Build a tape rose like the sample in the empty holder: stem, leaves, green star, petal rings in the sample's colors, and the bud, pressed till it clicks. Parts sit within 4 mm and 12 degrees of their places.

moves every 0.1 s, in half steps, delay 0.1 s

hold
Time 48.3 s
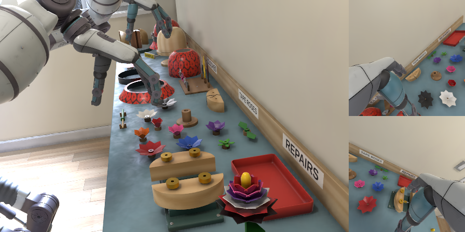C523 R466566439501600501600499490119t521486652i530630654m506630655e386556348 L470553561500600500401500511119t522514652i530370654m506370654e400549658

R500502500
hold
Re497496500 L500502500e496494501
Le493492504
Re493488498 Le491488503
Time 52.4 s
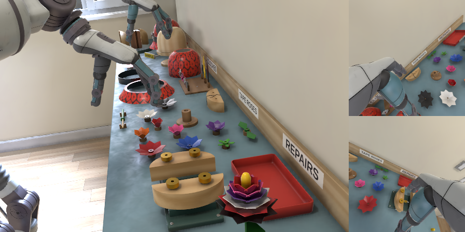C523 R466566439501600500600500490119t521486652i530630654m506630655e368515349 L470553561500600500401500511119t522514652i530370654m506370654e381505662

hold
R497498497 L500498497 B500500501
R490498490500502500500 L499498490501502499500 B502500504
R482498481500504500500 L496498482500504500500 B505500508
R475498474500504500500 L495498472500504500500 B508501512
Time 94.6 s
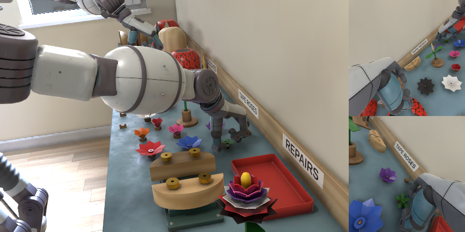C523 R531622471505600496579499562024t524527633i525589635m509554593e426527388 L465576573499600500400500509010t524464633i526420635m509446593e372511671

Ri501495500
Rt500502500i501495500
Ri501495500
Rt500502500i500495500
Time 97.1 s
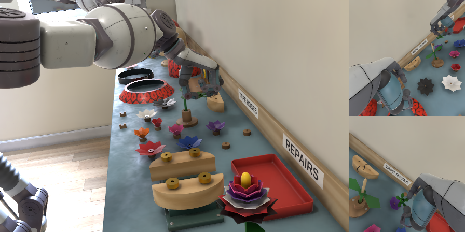C523 R514592494503600495598498520011t524534633i526578636m509554590e430522391 L465576573499600500400499509010t524464633i526420635m509446593e372511671

R451436567499534501500
R452446566497532503500
R461458554497526503500
R471472539497518503500
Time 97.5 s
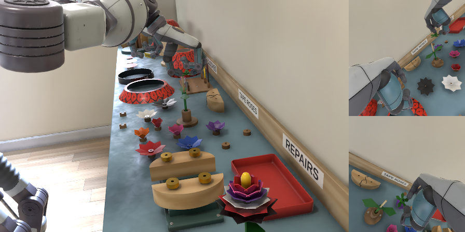C523 R502576510501600495600499490011t524534633i526578636m509554590e437519404 L465576573499600500400499509010t524464633i526420635m509446593e372511671

R485488520
R494496506499502501500
hold
hold
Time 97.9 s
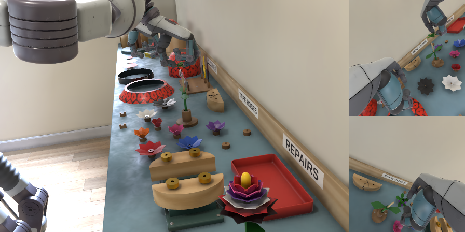C523 R498572515500600494598499482011t524534633i526578636m509554590e440518410 L465577573499600500400500509010t524464633i526420635m509446593e372511671

R501514516492500500500
R501528530484500501500
R499530528486500500500
R501524516492500500500
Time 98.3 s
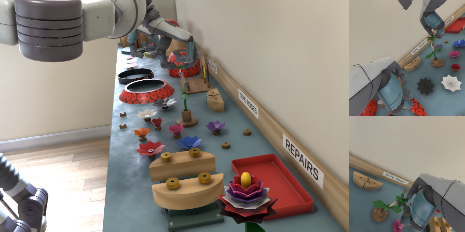C523 R498575517499599489598499482011t524534633i526578636m509554590e442519415 L465576573500600500400500509010t524464633i526420635m509446593e372511671

R501518501
R501514496
R501512496
R501512499
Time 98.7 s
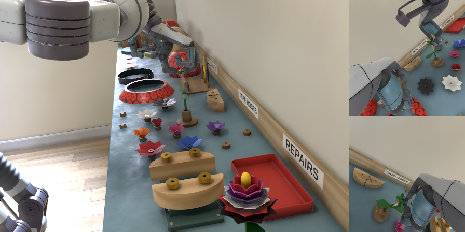C523 R498579519499599485598498482011t524534633i526578636m509554590e443520419 L465576573500600500400500509010t524464633i526420635m509446593e372511671

R501516501
R500520500
R500528500
R500536500
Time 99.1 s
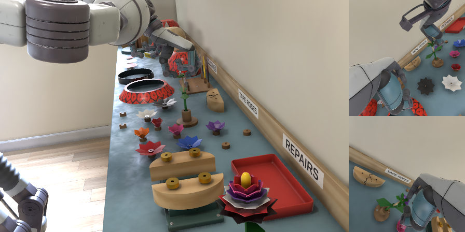C523 R498583519499599485598498482011t524534633i526578636m509554590e443521419 L465577573499600500400500509010t524464633i526420635m509446593e372511671

R500540500
R500538500
R500534500
R499528501
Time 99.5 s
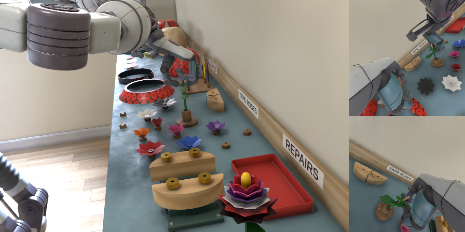C523 R498591519499599485598498482011t524534633i526578636m509554590e442525419 L465576573500600500400500509010t524464633i526420635m509446593e372511671

R500516500
hold
hold
hold
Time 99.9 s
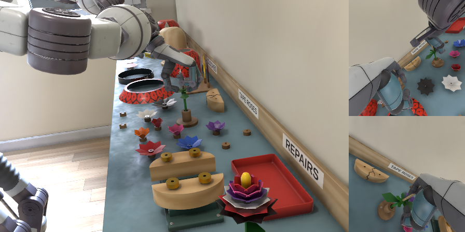C523 R498595519499599485598498482011t524534633i526578636m509554590e442527420 L465576573500600500400500509010t524464633i526420635m509446593e372511671

hold
Lt500501502i500498503
Lt500507509i499488512m499498513
Lt500524519i501470519m498488538
Lt501536518i506459514m499453555
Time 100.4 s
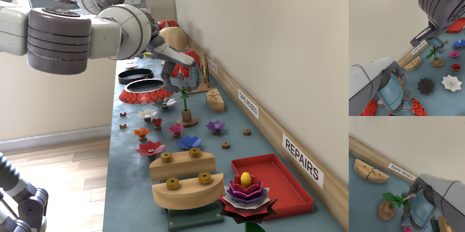C523 R498595519499599485598498482011t524534633i526578636m509554590e442527420 L465576573500600500400500509015t524466636i526416641m508446597e372511671

Lt499537509i506466504m501429544
Lt498525500i506483498m502449521
Lt497512498m502472502
Lt498506498m501487499
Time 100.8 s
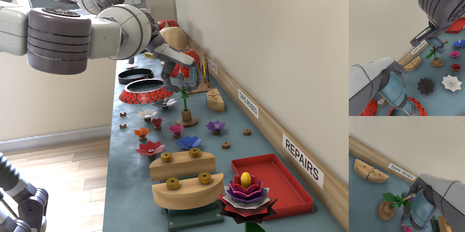C523 R498595519499599485598498482011t524534633i526578636m509554590e442527420 L465576573499600500400500509110t523508654i531372654m508382655e372511671

Li501499500
hold
hold
hold
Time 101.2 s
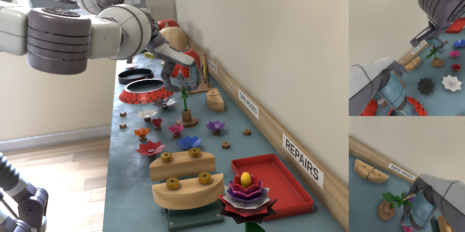C523 R498595519499599485598498482011t524534633i526578636m509554590e442527420 L465576573500600500400500509119t521514652i534370654m509370654e372511671

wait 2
Lt500492502i500505501m500503500
Ri500499500 Lt500489502i500509501m500507500
Rt500499500i500501500 Li500511500m500510500
Lt500495500i500506500m500511500
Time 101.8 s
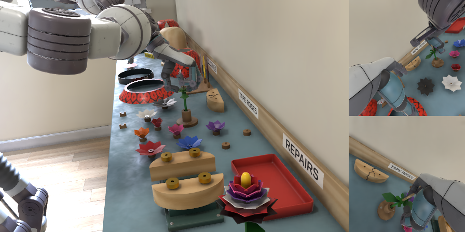C523 R498595519499599485598498482011t524534633i526578636m509554590e442527420 L465576573500600500400500509108t521505653i533378655m509375654e372511671

Rt500498500i500502500 Lt500497500i500504500m500505500
Rt500498500i500503500 Lt500497500i500503500m500505500
Rt500495500i499508499m500500502 Lt500499500i500501500m500501500
Rt500492501i499510499 Lt500495500i500503500m500503500
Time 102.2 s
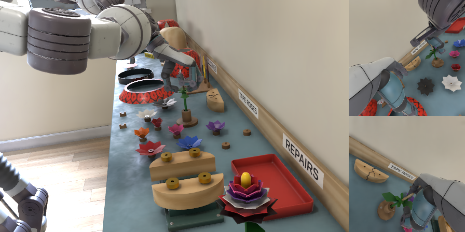C523 R498595519499599485598498482015t524532633i526581636m509554590e442527420 L465576573500600500400500509096t522501654i533385655m509384654e372511671

Ri499508500m500500502 Lt500499500i500501500
Rt500497500m500500502 Lt500499500
Rt500501499
hold
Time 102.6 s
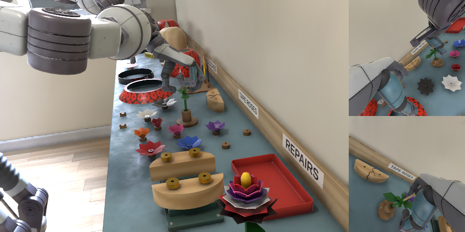C523 R498595519499599485598498482027t524524634i525590635m509554593e442527420 L465576573500600500400500509093t522499654i533386655m509385654e372511671

Rt500501500
hold
L503508497
L509526492501498499500
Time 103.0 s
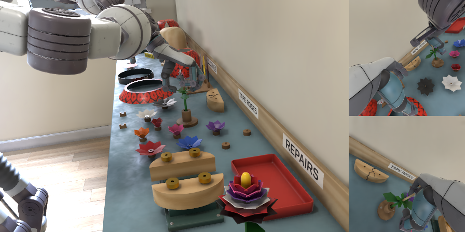C523 R498595519499599485598498482026t524526633i525590635m509554593e442527420 L465577573500600500400500509093t522499654i533386655m509385654e372511671

R499496499 L517548483500496497500
R499484493 L527568476500496497500
R499470484500498500500 L533580471500496497500e543544470
R495464472501492499500 L536584465500496497500e546544467
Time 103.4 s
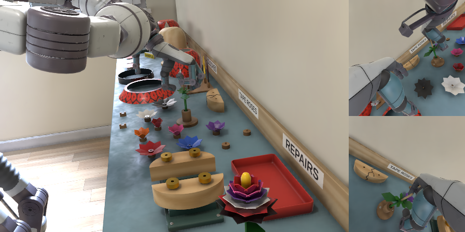C523 R498592518499599485598498482026t524526633i525590635m509554593e442526419 L469588569501600500400501507093t522499654i533386655m509385654e377516668

R485468453504484501500 L533584465500496497500e543546464
R476476426506476503500 L527584471500496497500e533548468
R473478406508472503500 L519574479501496496500e522544474
R471482398510470504500 L509558489e510532485
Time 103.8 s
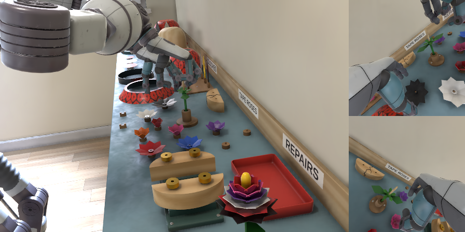C523 R495586506501599488600499496026t524526633i525590635m509554593e437521405 L476607563502600500400502504093t522499654i533386655m509385654e386526660

R468480398510468504500 L503536497500500497500
R468480398508468503500 L499518501
R469476399508470503500
R469476402510470504500
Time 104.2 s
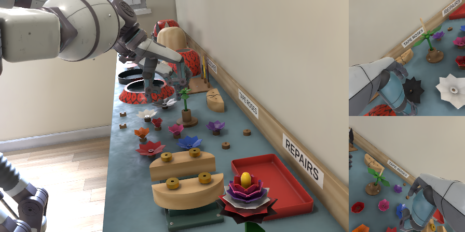C523 R488581484502600494598500520026t524526633i525590635m509554593e420516377 L477613562503600500400503503093t522499654i533386655m509385654e387531658

R473480412510472504500
R481484432507480502500
R489490457504486501500
R496496482
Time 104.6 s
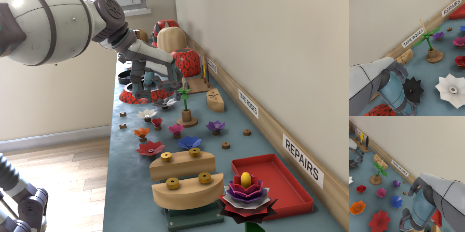C523 R483577467501600499593499537026t524526633i525590635m509554593e401510358 L477613562503600500400503503093t522499654i533386655m509385654e387531658

hold
hold
hold
L500512497
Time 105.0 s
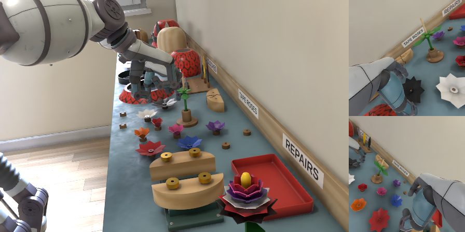C523 R483577466500600500592500538026t524526633i525590635m509554593e398509356 L477613562503600500400503503093t522499654i533386655m509385654e387531658

L501526496
L500530497
L500524500
L500514503
